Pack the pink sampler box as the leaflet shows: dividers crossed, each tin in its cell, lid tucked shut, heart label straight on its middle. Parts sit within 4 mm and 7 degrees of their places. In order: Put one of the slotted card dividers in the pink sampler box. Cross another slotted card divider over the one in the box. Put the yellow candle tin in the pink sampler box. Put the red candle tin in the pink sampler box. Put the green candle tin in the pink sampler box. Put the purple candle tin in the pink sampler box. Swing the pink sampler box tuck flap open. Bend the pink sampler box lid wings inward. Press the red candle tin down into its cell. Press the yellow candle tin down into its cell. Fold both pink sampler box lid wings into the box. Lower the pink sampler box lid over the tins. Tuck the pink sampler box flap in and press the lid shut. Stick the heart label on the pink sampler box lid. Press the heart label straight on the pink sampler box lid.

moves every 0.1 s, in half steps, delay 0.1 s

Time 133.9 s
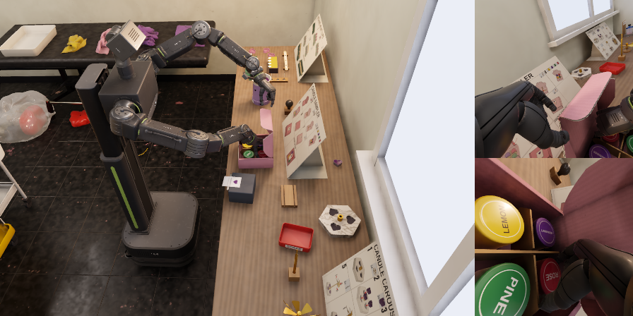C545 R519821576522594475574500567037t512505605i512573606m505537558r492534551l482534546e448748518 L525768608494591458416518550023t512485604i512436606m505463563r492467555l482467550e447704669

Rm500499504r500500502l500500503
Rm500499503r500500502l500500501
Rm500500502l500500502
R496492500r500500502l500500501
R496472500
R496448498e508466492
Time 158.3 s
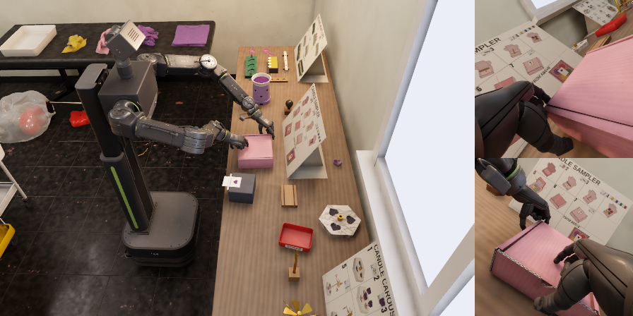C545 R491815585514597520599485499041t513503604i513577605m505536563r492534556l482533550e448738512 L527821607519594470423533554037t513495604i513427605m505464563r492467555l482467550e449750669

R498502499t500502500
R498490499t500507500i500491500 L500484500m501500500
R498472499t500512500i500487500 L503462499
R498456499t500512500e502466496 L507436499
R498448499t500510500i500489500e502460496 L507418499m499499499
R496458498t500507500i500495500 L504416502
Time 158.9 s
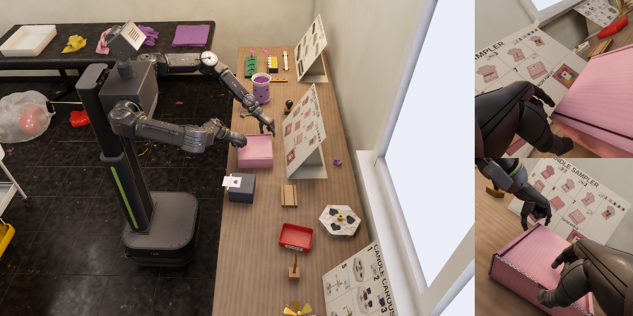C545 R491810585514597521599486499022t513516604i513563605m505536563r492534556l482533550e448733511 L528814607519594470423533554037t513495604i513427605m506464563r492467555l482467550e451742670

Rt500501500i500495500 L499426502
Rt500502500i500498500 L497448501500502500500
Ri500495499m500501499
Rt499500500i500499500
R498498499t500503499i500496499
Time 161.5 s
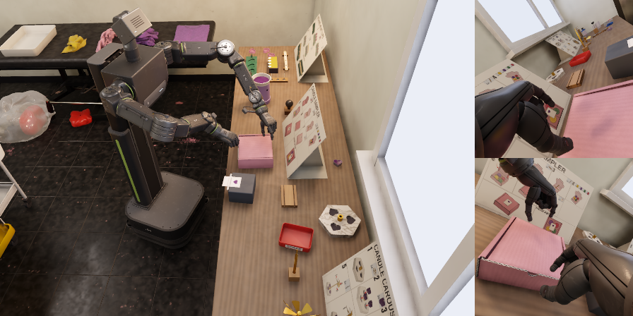C545 R483807580520597515593486466015t513520604i513558605m505537563r492534556l482533550e418731525 L526804589507593465446533577038t513495604i513427605m505463562r492467555l482467550e474733676

R488498478497498492500
R476496453492498484500
R462494419485496474500e447506441
R452494396481494466500
R446496380477494460500e396534411
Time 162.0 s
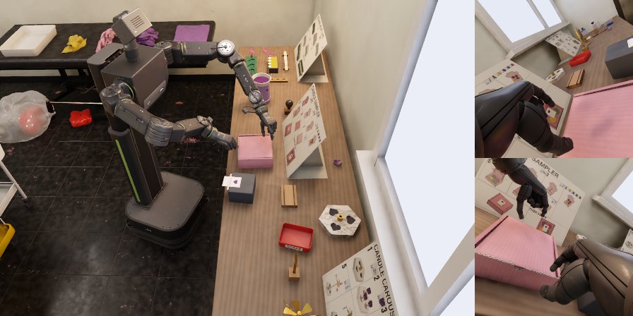C545 R479806570531595509591473469015t513520604i513558605m505537563r492534556l482533550e411732517 L526804589507593465446533577038t513495604i513427605m505463562r492467555l482467550e474733676

R442496374476492458500e373554410
R440496369475494457500e359556418
R440496367475494455500e350552429
R440496369475494457500e355542447
R443498377476494460500
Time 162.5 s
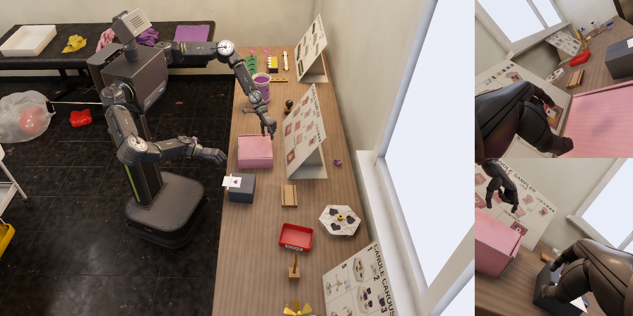C545 R468805543557582496580443480015t513520604i513558605m505537563r492534556l482533550e383742501 L526804589507594465446533578038t513495604i513427605m505463562r492467555l482467550e474733676

R450498395478494465500
R462500419484494472500
R475500451490496483500
hold
hold
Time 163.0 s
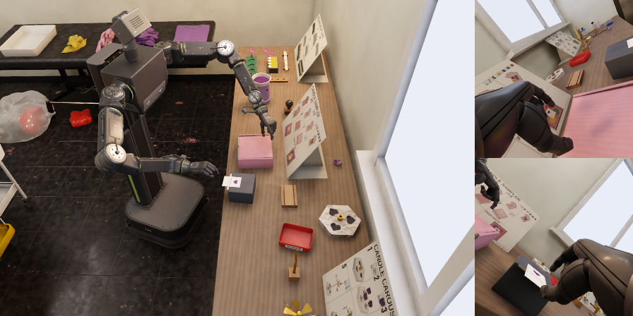C545 R462804527571570490569428490015t513520604i513558605m505537563r492534556l482533550e368744497 L526804589507594465446533578038t513495604i513427605m505463562r492467555l482467550e474733676

hold
R498498499
hold
R503504499500500496500
R506512500498500488500
R513524499496502479500
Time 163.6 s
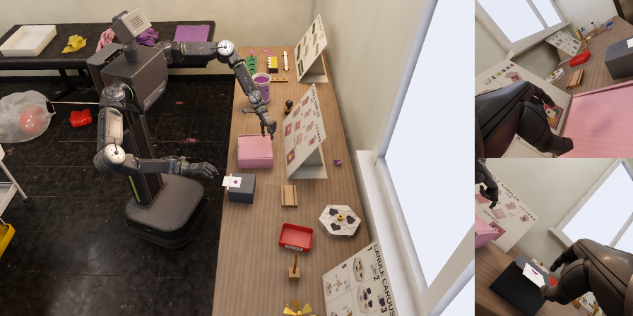C545 R462805527572568490567427490015t513520604i513558605m505537563r492534556l482533550e368745498 L526804589507594465446533578038t513495604i513427605m505463562r492467555l482467550e474733675

R520536500495502470500
R529540499494500467500
R538538498495500470500e545568534
R545528497497500477500e543554531
R547518496
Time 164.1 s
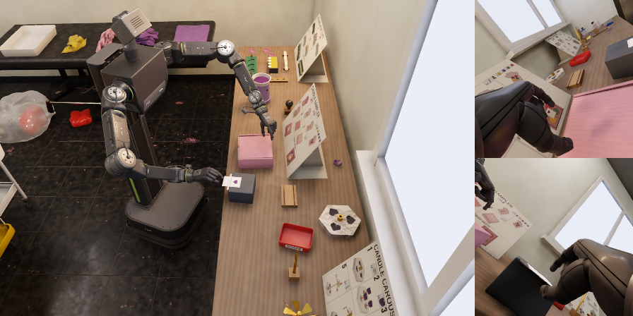C545 R469812526584552487552415492015t513520604i513558605m505537563r492534556l482533550e376756503 L526804589507594465446533578038t513495604i513427605m505463562r492467555l482467550e475733675

R539508495
R525502497
hold
hold
hold
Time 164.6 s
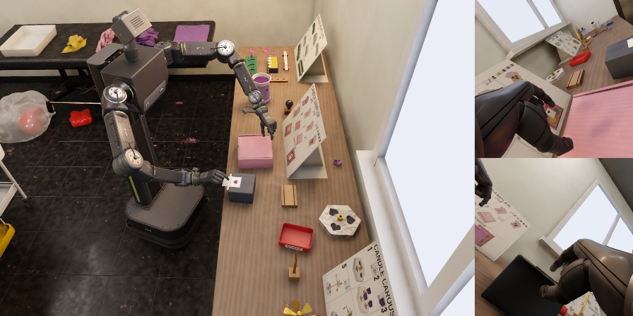C545 R474813525586550487549413492015t513520604i513558605m505537563r492534556l482533550e380759505 L526804589507594465446533578038t513495604i513427605m505463562r492467555l482467550e475733676

hold
hold
R498498504
hold
R498498504
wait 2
Rt500505500i500497500
hold
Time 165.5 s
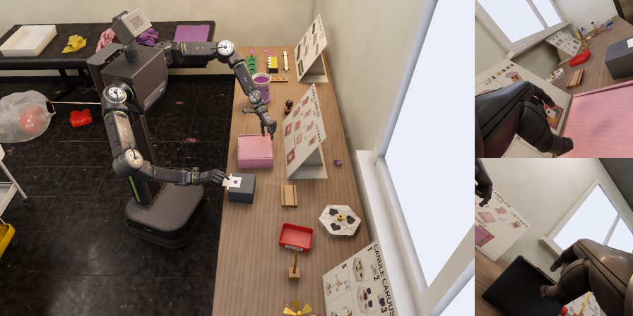C545 R474813525586550487549413492014t513521604i513558605m505537563r492534556l482533550e380759505 L526804589507594465446533578038t513495604i513427605m505463562r492467555l482467550e474733676

Ri500497500
Rt500504500i500496500
Rt500504500
Rt500504500i500496500
Rt500504500i500496500
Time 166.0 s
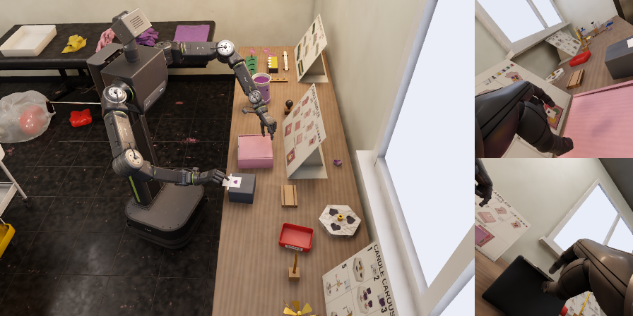C545 R474813525586550487550413492005t513528604i513553605m505537563r492534556l482533550e380759505 L526804589507594465446533578038t513495604i513427605m505463562r492467555l482467550e475733676

Rt500504500i500496500
Rt500504500i500496500
Rt500504500i501496500
Rt500504500i501496500
Rt500504500i501496500
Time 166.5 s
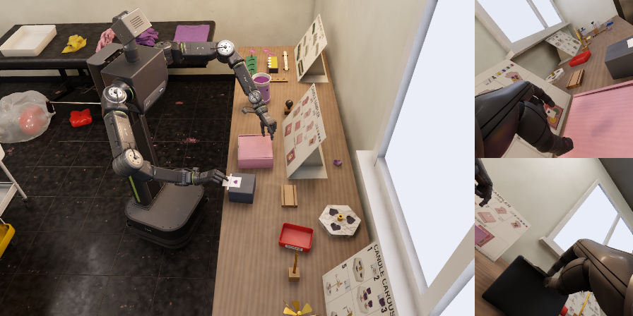C545 R474813525586550487549413492000t513533605i514547606m505537563r492534556l482533550e380759505 L526804589507594465446533578038t513495604i513427605m505463562r492467555l482467550e475733676

Rt500501499i500498499
Rt500505498i500494498m500500498r500500499l501500499
R499500502t501509496i502489495m500500497r500500497l501500498
Rt501510496i502489495
Ri502488495m500500497l501500498
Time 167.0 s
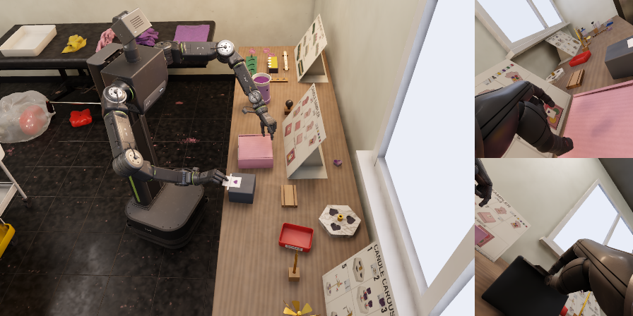C545 R474813525586550487549413492000t513536603i514546605m505537560r492534553l482533549e380759505 L526804589507594465446533578038t513495604i513427605m505463562r492467555l482467550e475733676

Rm500500497r500500498l501500498
Rr500500498
Rm500500497r500500498l500500498
Rr499500498l500500498
hold
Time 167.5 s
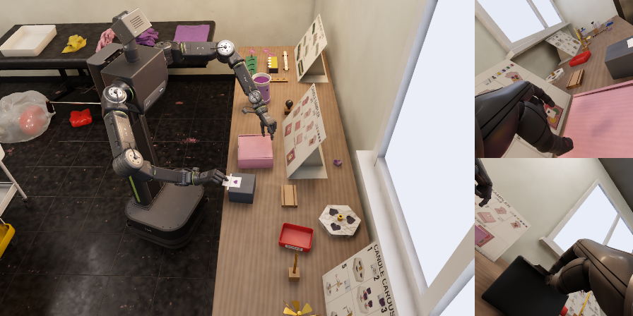C545 R474813525586550487549413492000t513536603i514546605m505537556r492534550l483533546e380759505 L526804589507594465446533578038t513495604i513427605m505463562r492467555l482467550e475733676

R497498503m500500498r500500498l500500498 L496498500t500496500i500504500
R490488504 L491494496506502500500t500494500i500506500
R481476505 L484490491516504502500i500506500
R470462505m500501498r500501499l500501499 L477482488526506504500t500495500i500505500
R463452506 L469476485534506506500t500496500i500505500
R463444506 L468472483540506508500t500496500i500505500e484404407
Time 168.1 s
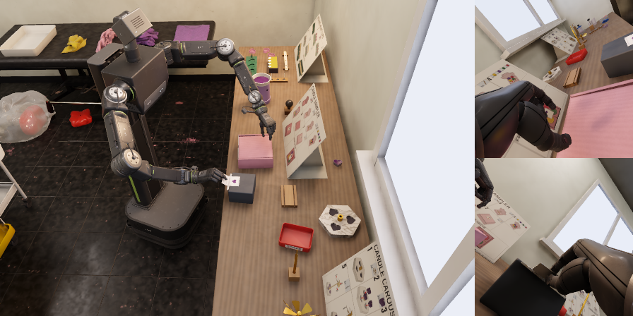C545 R472809526585550487550414492000t513536603i514545605m505538554r492534548l482533544e376756502 L523803587505596473448525581028t513489604i513434605m505463562r492467555l482467550e475723668

R465440507 L470474483541506506500t500496500i500505500e483426415
R465436507r499501499l500501499 L477478488537506505500t500496500i500504500e485452437
R467436512 L482484492529504503500t500496500i500504500e488472456
R486436533499498497500 L488488497519502501500t500496500i500504500e492484473
R510440558501496498500 Lt500496500i500504500
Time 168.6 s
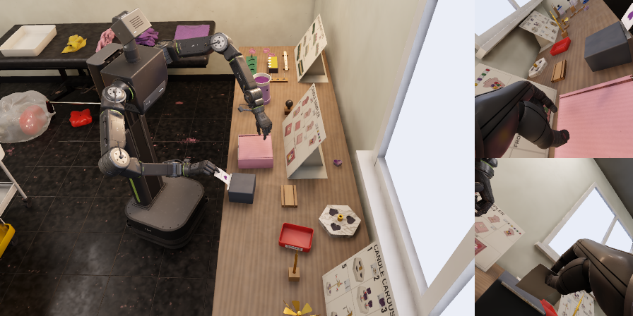C545 R464797527585550487550414492000t513536603i514545605m505538553r491535547l482535543e368749499 L518799585500600497451503587019t513483604i513440605m505463562r492467555l482467550e472711656

R545452584501494498500e556500510 Li500504500
R571468601500492500500e590512524 Lt500497500i500504500
R585482613498490499500e609522539 Lt500497500i500504500
R590490617498490499500e614526549 Lt500496500i500504500
R589500619500492500500e613534562 Li500504500
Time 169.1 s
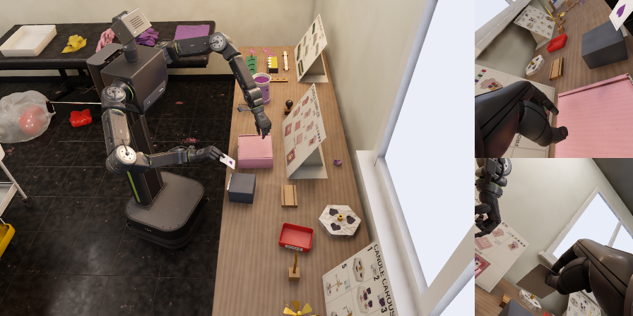C545 R476790545586550491550413495000t513536603i514544605m505538553r491535547l482535543e384751503 L518798585500600500451500587011t513478604i513446605m505463562r492467555l482467550e471711655

R589508619500492500500e610532569 Lt500496500i500504500
R587518620500492500500e605536580 Lt499496500i500504500
R583524619500490500500e598536588 Li500505500
R579530617500492500500e588538595 Lt499496500i500505500
R573534610500492500500e577536597 Lt500496500i500505500
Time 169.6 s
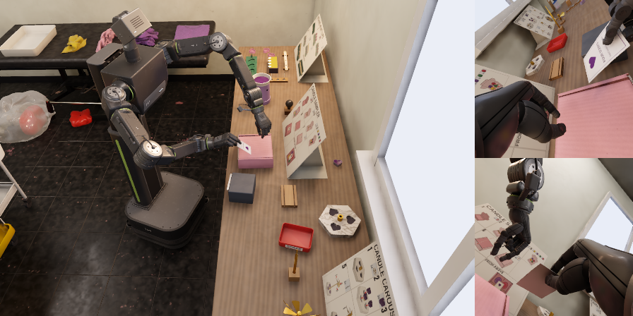C545 R494793569587549496549413498000t513536603i514544605m505538553r491535547l482535543e404759519 L518798585500600500451500587003t512473604i513452605m505463562r492467555l482467550e471711655

R562530595500494500500e562528586 Lt500496500i500505499
R547524574500494500500 Lt500496500
R527512546 Lt500496500
R511506522 Lt500496500i500501500
Lt500495500
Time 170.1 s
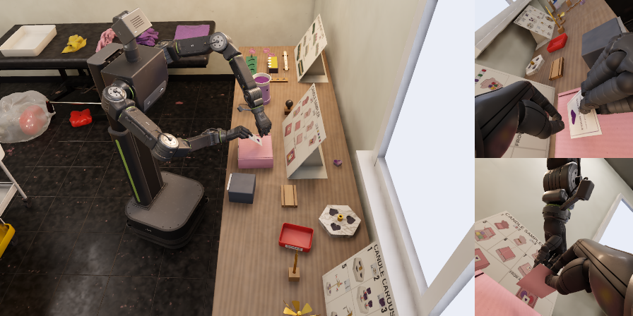C545 R505798585587549499549413500000t513536603i514544605m505538553r491535547l482535543e413763532 L518798585500600500451500587000t512468604i514457605m505463562r492467555l482467550e471711655

Lt500498500i500500501
Lt501494498i501506498m500500499l500500499
Lt501489496i502512496m500500497r500500498l500500498
Lt501490497i502510497l501500498
Lt500495499i500502499m500500497r500500497l500500498
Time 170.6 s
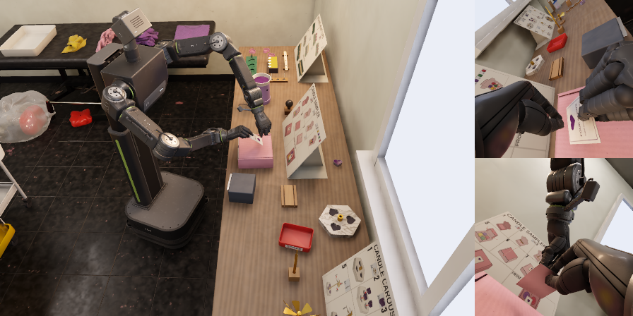C545 R505798585587550499550413500000t513536603i514544605m505538553r491535547l482535543e413763532 L518798585500600500451500587000t512467605i514459605m505463560r492467554l482467549e471711655

R498498499 L497498501t501496499i500501500r500499498l500499499
Lt501497499i500498500m500500501r499499500
Lm500500502r500500502l500500502
R498500499 Lt501494498i501502499r500500502
Li500501500r500500501l500501501
Lt501495499
Lm500500501
Lt501493498i501504498m500500499r500500499l500500499
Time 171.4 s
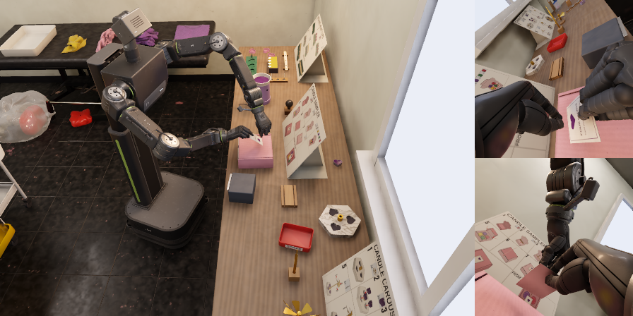C545 R505798585587550499550413500000t513536603i514544605m505538553r491535547l482535543e413763532 L518798585500600500451500587000t512466605i515457606m505463560r492466554l482467549e471711655

R500504500502502501500 Lm500500498r500500498l500499498
R502514501509506499500
R504524500515508500500 Lm500500498r500499498
R506528500518510499500
R504524500513508499500 Lt500495498
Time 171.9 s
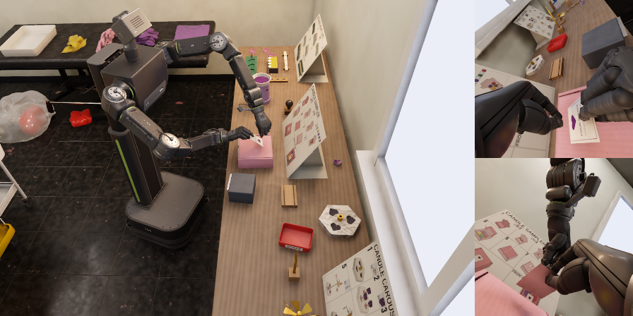C545 R506801585587550499550413494000t513536603i514544605m505538553r491535547l482535543e413766535 L518798585500600500451500587000t512465604i515456605m505463558r492466552l482466547e471711655

R502514501509506499500 Ll501500499
hold
Lt501496498
Li500504499
hold
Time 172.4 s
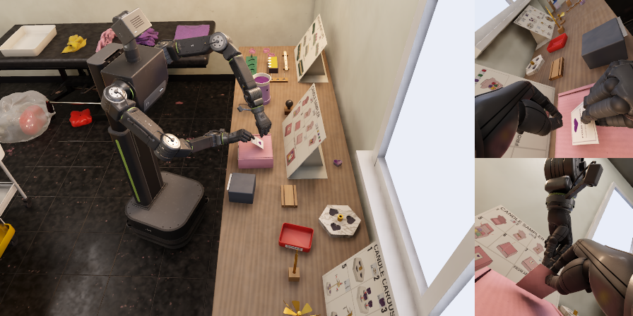C545 R507803585587550499549414488000t513536603i514544605m505538553r491535547l482535543e413768537 L518798585500600500451500587000t512465604i515456606m505463558r492465551l482466546e471711655

L497500501
R497502501 L497506501
R497506501 L500516500
R496514500501500503500 L498526499
R491518501500500504500 L496534498
R487522501501500507500 L494536500
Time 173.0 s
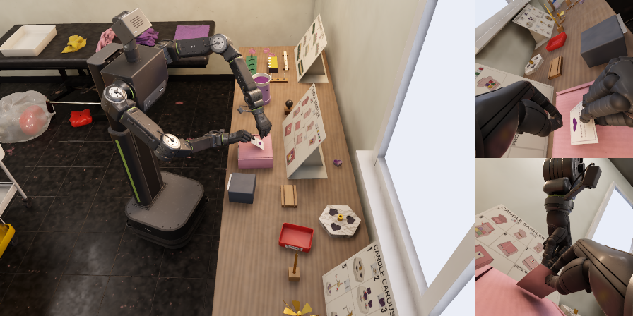C545 R506805585586550499550414487000t513536603i514544605m505538553r491535547l482535543e413769537 L518802585500600500451500587000t512465604i515456606m505463558r492465551l482466546e472714654

R485524500501500507500 L491536501t501496499
R485524500501500509500 L493530501
R487522499499500508500e500500500 L493524501
R489516500500498506500 L496514500
hold
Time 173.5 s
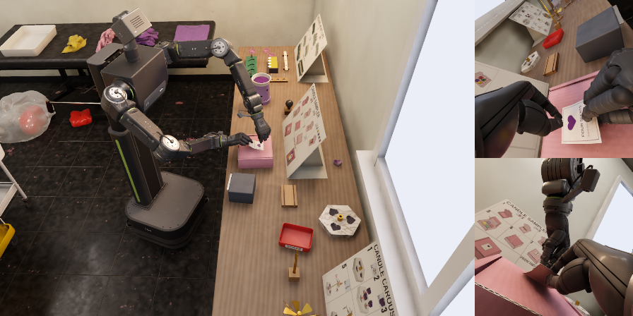C545 R504810585584555499554417487000t513536603i514544605m505538553r491535547l482535543e412770537 L517808585500600500451500587000t512465604i515456606m505463558r492465551l482466546e472717653

hold
hold
hold
L497512501
Rt503508497r500501499 L496526500
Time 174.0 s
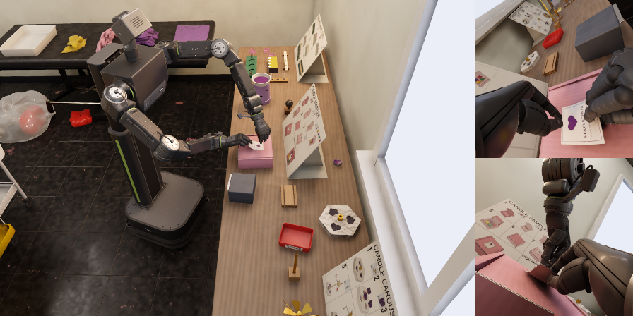C545 R504811585583556500555417488000t513536603i514544605m505538553r491535547l482535543e412770537 L517809585500600500451500587000t512465604i515456606m505463558r492465551l482466546e472718653

L496534500t501496498
L496528500
L497518501
L497508501500498500500i501503499
Lt501496499
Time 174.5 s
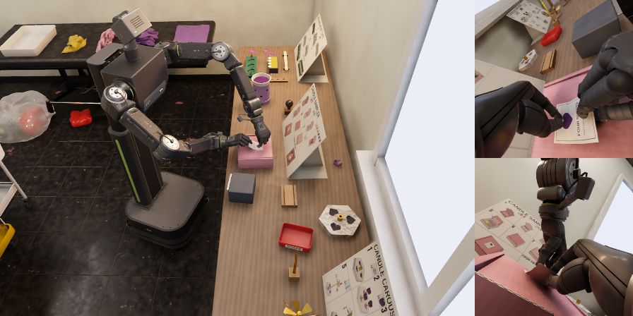C545 R504811585583555500555417488000t513536603i514544605m505538553r491536547l482535542e412770537 L517813585500600499451501587000t512466604i515457605m505463558r492465551l482466546e473722652

Lt500496499
L496506500502500501500
Lt501491497i501507497
Lt502487495i501511495m500500498r500500498l500499499
Ll500500498
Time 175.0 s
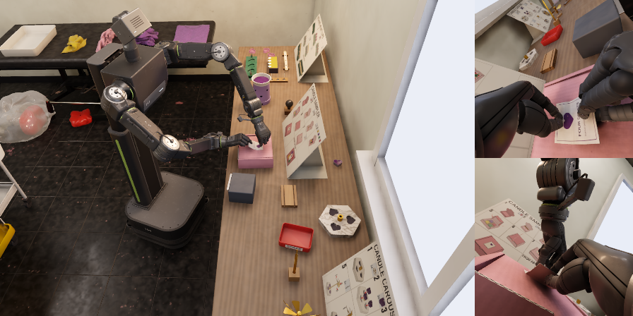C545 R504811585583556500555417488000t513536603i514544605m505538553r491536547l482535542e412770537 L517813585500600500450500587000t512465604i517459605m505463557r492465551l482466546e473722652

Rt501504498i501495498 Lm500500498l500500498
R500496500t501500500i500499500 Lt502489496m501500498r500499498l500500498
Rt500499500i500501500 Lt503492498m501500498
R498494499t500498500i500502500 Lm500500498l500499499
R497494501t500498500i500503500 Lt503494498m500499498r499499499
